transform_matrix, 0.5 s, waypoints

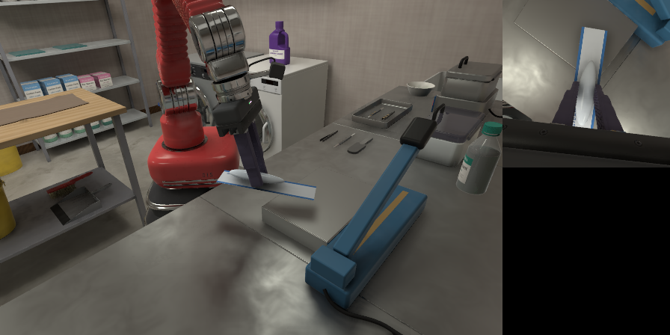R 564 274 101, 6 21 -98, 96 -28 0, 28. Camera 1096 270 427, -87 -2 -50, 1 100 -5
matrix: 0.277 0.959 0.062 0.564 0.936 -0.284 0.210 0.274 0.219 0.000 -0.976 0.101; gripper: 0.028

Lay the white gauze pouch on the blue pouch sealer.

matrix: 0.668 0.722 0.181 0.544 0.693 -0.692 0.201 0.381 0.270 -0.009 -0.963 0.088; gripper: 0.022
